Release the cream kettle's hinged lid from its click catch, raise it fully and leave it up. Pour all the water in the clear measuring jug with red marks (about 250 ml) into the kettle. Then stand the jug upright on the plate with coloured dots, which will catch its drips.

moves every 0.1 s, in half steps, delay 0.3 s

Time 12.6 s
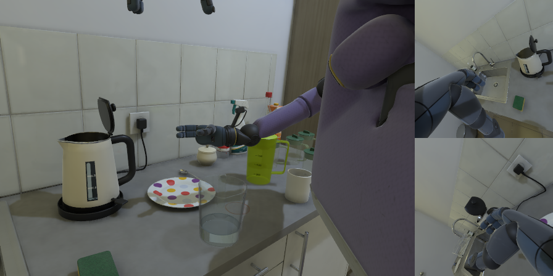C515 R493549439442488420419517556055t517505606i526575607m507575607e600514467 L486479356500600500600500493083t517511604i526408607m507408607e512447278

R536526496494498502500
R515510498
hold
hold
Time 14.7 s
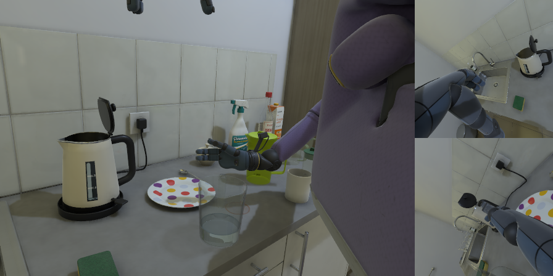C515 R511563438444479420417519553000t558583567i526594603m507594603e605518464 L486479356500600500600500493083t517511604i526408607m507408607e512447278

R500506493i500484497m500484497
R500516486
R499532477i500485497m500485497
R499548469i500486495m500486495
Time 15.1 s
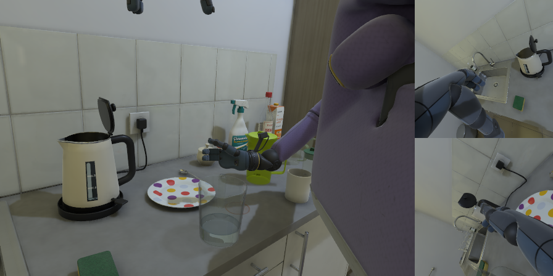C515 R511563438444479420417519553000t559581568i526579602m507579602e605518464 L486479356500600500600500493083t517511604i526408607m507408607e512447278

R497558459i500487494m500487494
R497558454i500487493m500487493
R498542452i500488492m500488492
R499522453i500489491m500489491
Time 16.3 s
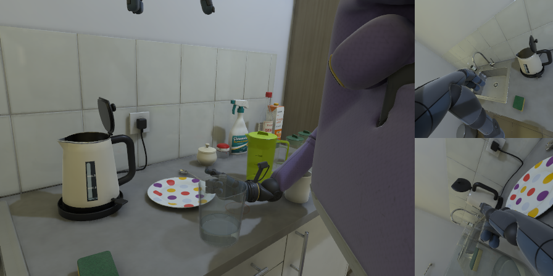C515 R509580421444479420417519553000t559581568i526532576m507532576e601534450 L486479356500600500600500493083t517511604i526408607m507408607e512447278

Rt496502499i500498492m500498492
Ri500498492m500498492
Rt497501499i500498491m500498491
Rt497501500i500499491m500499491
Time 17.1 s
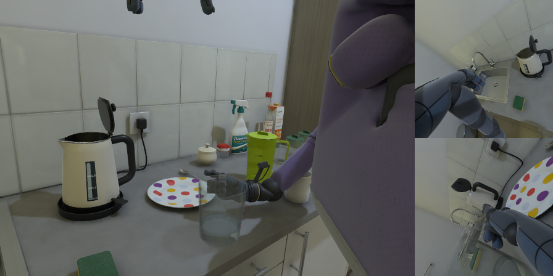C515 R509580421444479420417519553000t552584567i526528567m507528567e601534450 L486479356500600500600500493083t517511604i526408607m507408607e512447278

Ri500500491m500500491
R502496499i500500491m500500491
R502488499498500501500i500501491m500501491
R501478497496500500500i500501491m500501491
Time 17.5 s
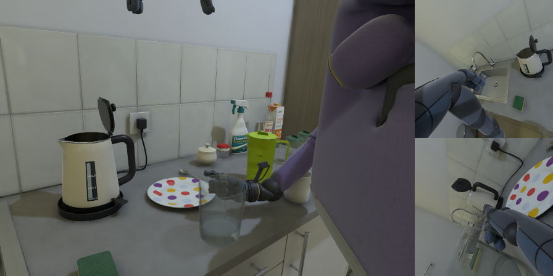C515 R509580421444479420417519553000t550585567i526524561m507524561e601534450 L486479356500600500600500493083t517511604i526408607m507408607e512447278

R501460497496500500500t503499500m500501491
R500446500496500500500t505498501i500502493m500501491
R499434498494500502500t505498501m500502491
R497432499496500500500t506497501m500502491
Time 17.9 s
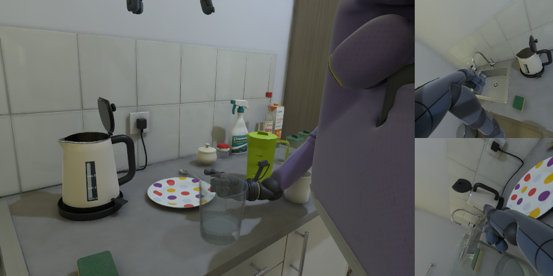C515 R509579421444478420417520552000t550585567i526522557m507522557e602533451 L486479356500600500600500493083t517511604i526408607m507408607e512447278

R498446497m500502491
R499464498497500499500
R501480497
R501490497497500499500
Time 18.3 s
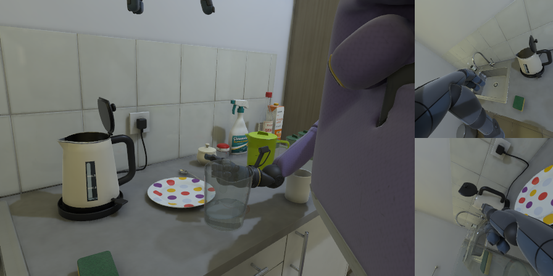C515 R508566421444475421417521552000t555583567i526521554m507521554e606528456 L486479356500600500600500493083t517511604i526408607m507408607e512447278

R502496496497500499500
hold
hold
hold
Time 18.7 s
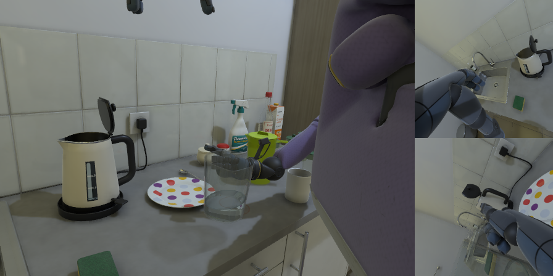C515 R508562421444475421417522552000t558582568i526520553m507520553e607526458 L486479356500600500600500493083t517511604i526408607m507408607e512447278

R501496497
hold
R501496497
hold
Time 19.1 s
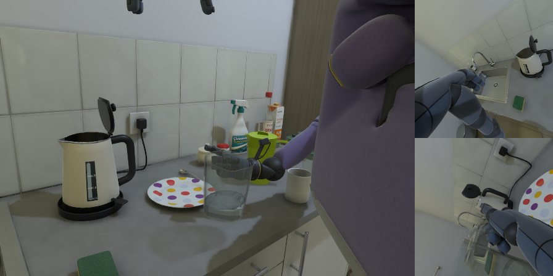C515 R508562421444474421417522552000t558582568i526520553m507520553e607526458 L486479356500600500600500493083t517511604i526408607m507408607e512447278

hold
R500488507499504498500
R494478520503508498500
R486462537507514496500
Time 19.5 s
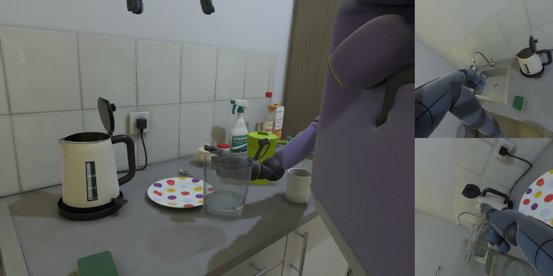C515 R508562421444474421417522552000t558582568i526520553m507520553e607526458 L486479356500600500600500493083t517511604i526408607m507408607e512447278

R480446553510520494500
R477436564513524491500
R473432569515528493500
R471428570516528495500
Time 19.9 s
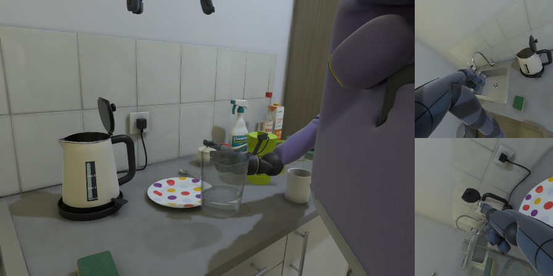C515 R506559426439477424421522557000t558582568i526520553m507520553e609524459 L486479356500600500600500493083t517511604i526408607m507408607e512447278

R471426570516528495500
R470424572516528495500
R470426572515530493500e462600382
R464432570515530493500e424582399
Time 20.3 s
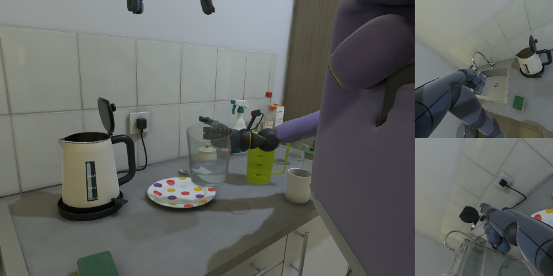C515 R499546442424489435435518574000t558582568i526520553m507520553e616524457 L486479356500600500600500493083t517511604i526408607m507408607e512447278

R453438568515530490500e398556430
R441442559514526489500e383532458
R432444553514524489500e379512478
R425450543514520489500e378496488
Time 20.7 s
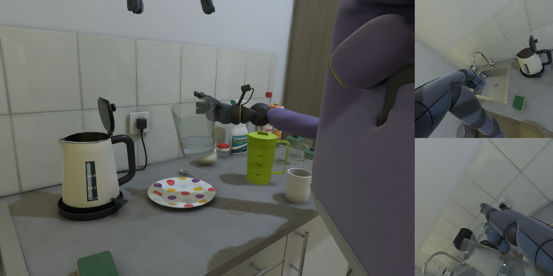C515 R491531458412500452452510587000t558582568i526520553m507520553e610542436 L486479356500600500600500493083t517511604i526408607m507408607e512447278

R418454536514518489500e381484493
R415460531513518487500
R413460527515516486500
R414460522515514486500
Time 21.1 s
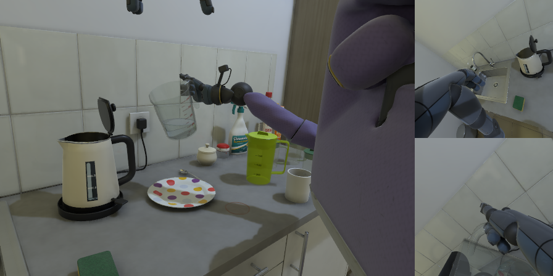C515 R473520471406513469469502595000t558582568i526520553m507520553e579544430 L486479356500600500600500493083t517511604i526408607m507408607e512447278

R420458513515512486500
R435454494512508485500
R450450477512504485500
R462450467515502486500
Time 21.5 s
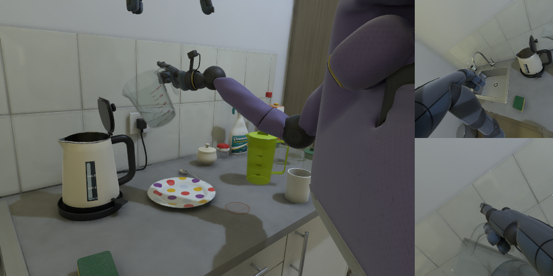C515 R456514477405524481479495598000t558582568i526520553m507520553e562538429 L486479356500600500600500493083t517511604i526408607m507408607e512447278

R468454466515502486500
R476464470512500485500
R482474479510500486500
R488482484510500489500
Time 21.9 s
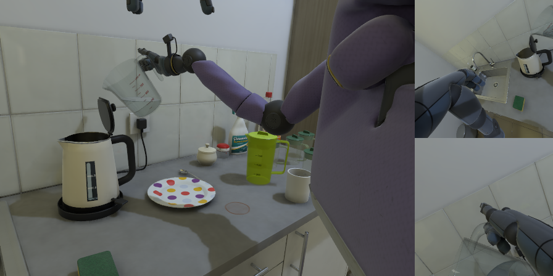C515 R443506474408536487481487597000t558582568i526520553m507520553e548529427 L486479356500600500600500493083t517511604i526408607m507408607e512446278

R493484485507500493500
R499490491504500495500
hold
hold
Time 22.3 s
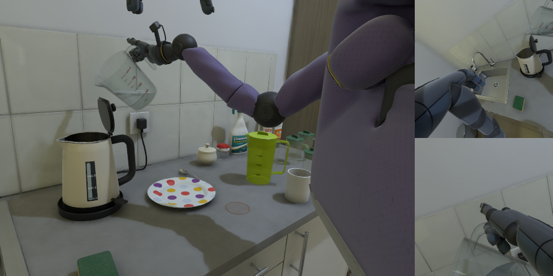C515 R438501469411545491480480596000t558582568i526520553m507520553e542525426 L486479356500600500600500493083t517511604i526408607m507408607e512446278

hold
hold
hold
R504494495
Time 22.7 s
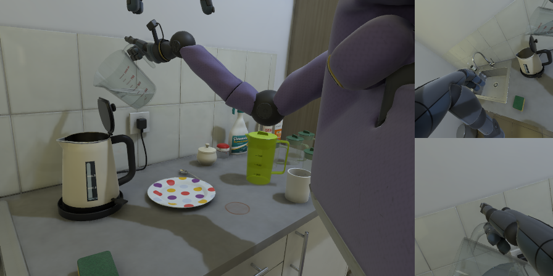C515 R438500469412547492480478596000t558582568i526520553m507520553e542524426 L486479356500600500600500493083t517511604i526408607m507408607e512446278

hold
R504494495
hold
hold
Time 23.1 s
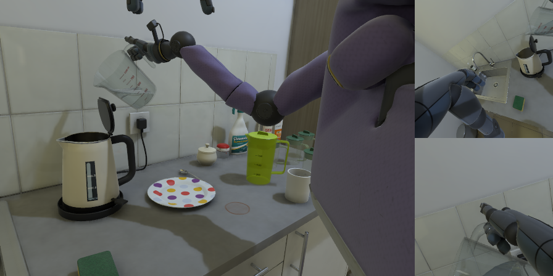C515 R438500469412547492480478596000t558582568i526520553m507520553e542524426 L486479356500600500600500493083t517511604i526408607m507408607e512446278

hold
hold
hold
hold
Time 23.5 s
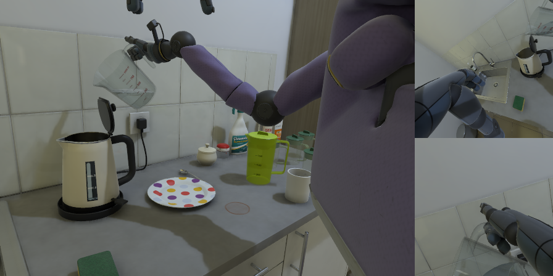C515 R438500468412547492480478596000t558582568i526520553m507520553e542524426 L486479356500600500600500493083t517511604i526408607m507408607e512446278

hold
hold
hold
hold
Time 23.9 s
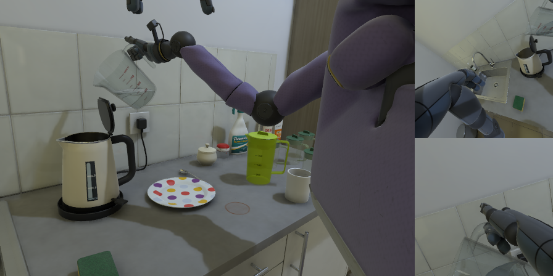C515 R438500468412547492480478596000t558582568i526520553m507520553e542524426 L486479356500600500600500493083t517511604i526408607m507408607e512446278

hold
hold
hold
hold
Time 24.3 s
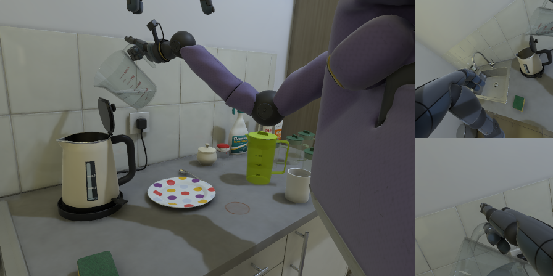C515 R438500468412547492480478596000t558582568i526520553m507520553e542524426 L486479356500600500600500493083t517511604i526408607m507408607e512446278

hold
hold
hold
hold
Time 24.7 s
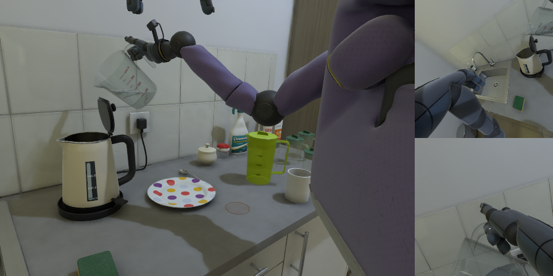C515 R438500468412547492480478596000t558582568i526520553m507520553e542524426 L486479356500600500600500493083t517511604i526408607m507408607e512446278

hold
hold
hold
hold
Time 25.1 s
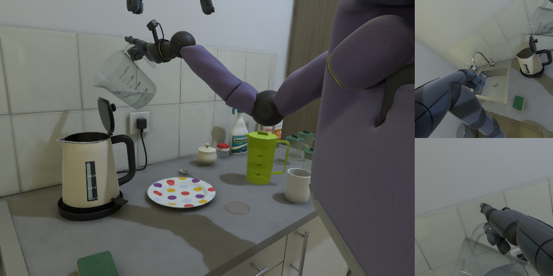C515 R438500468412547492480478596000t558582568i526520553m507520553e542524426 L486479356500600500600500493083t517511604i526408607m507408607e512446278

hold
hold
hold
hold
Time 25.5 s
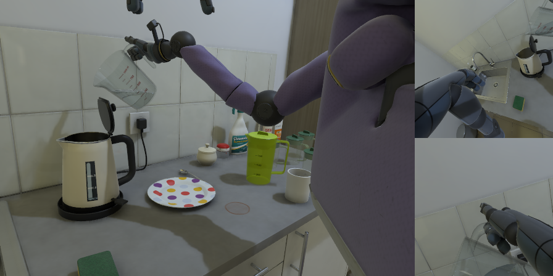C515 R438500468412547492480478596000t558582568i526520553m507520553e542524426 L486479356500600500600500493083t517511604i526408607m507408607e512446278

hold
hold
hold
hold
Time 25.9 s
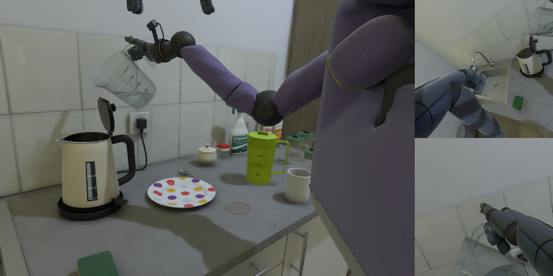C515 R438500468412547492480478596000t558582568i526520553m507520553e542524426 L486479356500600500600500493083t517511604i526408607m507408607e512446278

hold
hold
hold
hold
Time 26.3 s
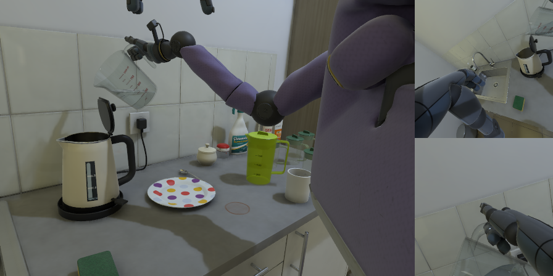C515 R438500468412547492480478596000t558582568i526520553m507520553e542524426 L486479356500600500600500493083t517511604i526408607m507408607e512446278

hold
hold
hold
hold
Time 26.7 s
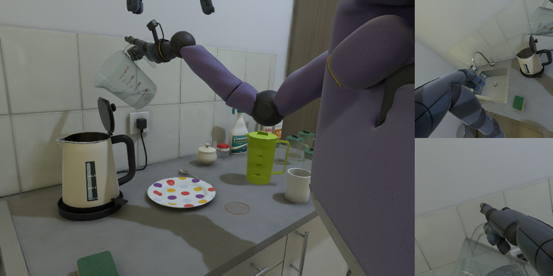C515 R438500468412547492480478596000t558582568i526520553m507520553e542524426 L486479356500600500600500493083t517511604i526408607m507408607e512446278

hold
hold
hold
hold
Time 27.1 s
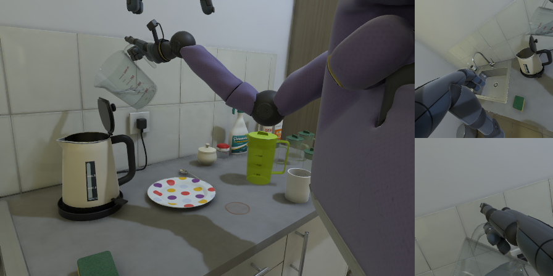C515 R438500468412547492480478596000t558582568i526520553m507520553e542524426 L486479356500600500600500493083t517511604i526408607m507408607e512446278

hold
hold
hold
hold
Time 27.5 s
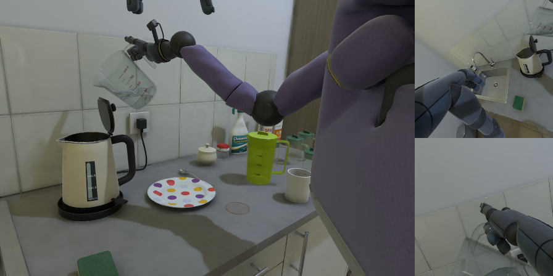C515 R438500468412547492480478596000t558582568i526520553m507520553e542524426 L486479356500600500600500493083t517511604i526408607m507408607e512446278

hold
hold
hold
hold
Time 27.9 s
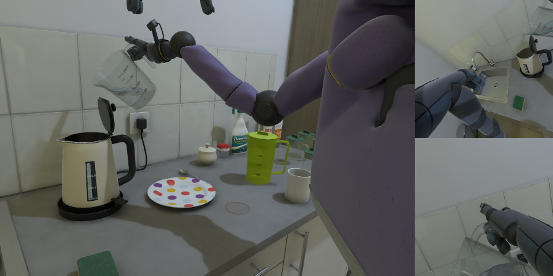C515 R438500468412547492480478596000t558582568i526520553m507520553e542524426 L486479356500600500600500493083t517511604i526408607m507408607e512446278

hold
hold
hold
hold
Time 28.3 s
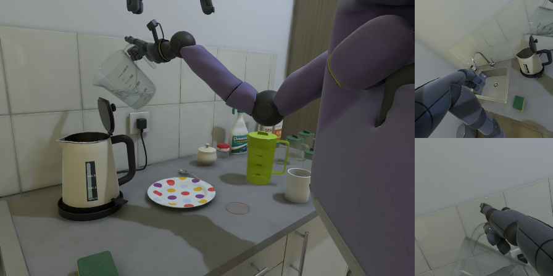C515 R438500468412547492480478596000t558582568i526520553m507520553e542524426 L486479356500600500600500493083t517511604i526408607m507408607e512446278

hold
hold
hold
hold
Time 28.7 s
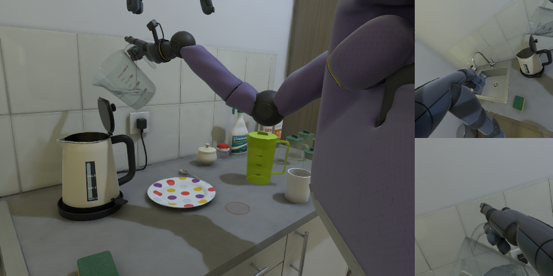C515 R438500468412547492480478595000t558582568i526520553m507520553e542524426 L486479356500600500600500493083t517511604i526408607m507408607e512446278

hold
hold
hold
hold
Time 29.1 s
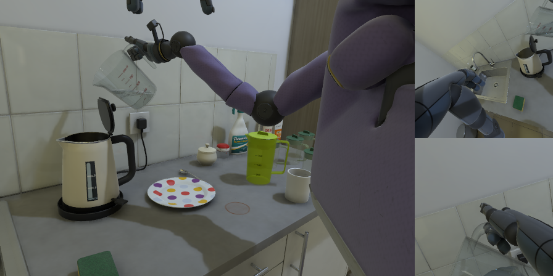C515 R438500468412547492480478596000t558582568i526520553m507520553e542524426 L486479356500600500600500493083t517511604i526408607m507408607e512446278

hold
hold
hold
hold
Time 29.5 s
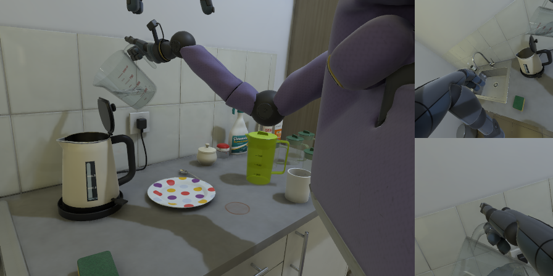C515 R438500468412547492480478596000t558582568i526520553m507520553e542524426 L486479356500600500600500493083t517511604i526408607m507408607e512446278

hold
hold
hold
hold
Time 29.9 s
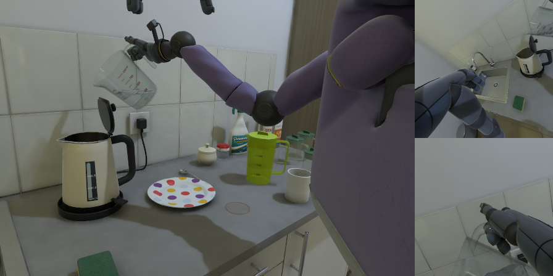C515 R438500468412547492480478596000t558582568i526520553m507520553e542524426 L486479356500600500600500493083t517511604i526408607m507408607e512446278

hold
hold
hold
hold
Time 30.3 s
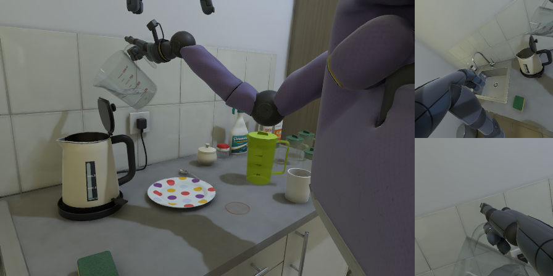C515 R438500468412547492480478596000t558582568i526520553m507520553e542524426 L486479356500600500600500493083t517511604i526408607m507408607e512446278

hold
hold
hold
hold
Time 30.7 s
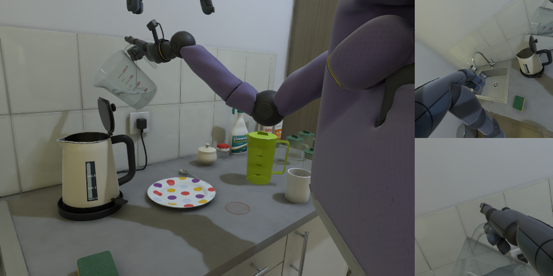C515 R438500468412547492480478596000t558582568i526520553m507520553e542524426 L486479356500600500600500493083t517511604i526408607m507408607e512446278

hold
hold
R500492493502498496500
R498490489506498494500
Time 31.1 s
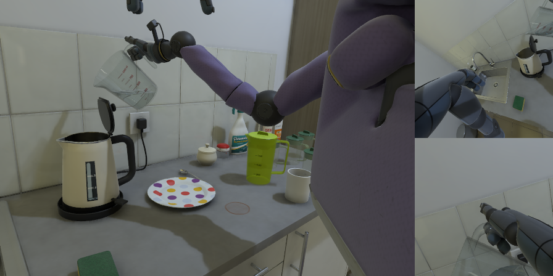C515 R438500468412547492480478596000t558582568i526520553m507520553e542524426 L486479356500600500600500493083t517511604i526408607m507408607e512446278

R497490488507498493500
R496494486507496493500
R495492489508496490500
R495490489508498490500
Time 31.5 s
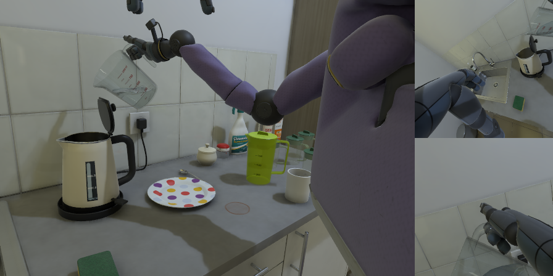C515 R437500468413549492478477595000t558582568i526520553m507520553e541523426 L486479356500600500600500493083t517511604i526408607m507408607e512446278

R496488490508500490500
R498490489506500491500
R498488489507500493500
R497490492506500494500
